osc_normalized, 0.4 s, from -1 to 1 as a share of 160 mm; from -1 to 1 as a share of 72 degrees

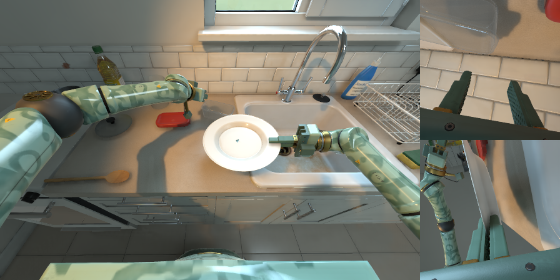R 448 -218 1020, 20 95 -24, -4 -24 -97, 3. L 713 43 1038, 77 -30 -57, 37 93 0, 51. Camera 138 -1 1390, 65 0 -76, -1 -100 0

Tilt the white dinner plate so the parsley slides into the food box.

[0.052, -0.554, 0.018, 0.001, 0.002, -0.050, 1.00, 0.135, -0.054, -0.168, 0.000, 0.000, 0.000, 0.07]
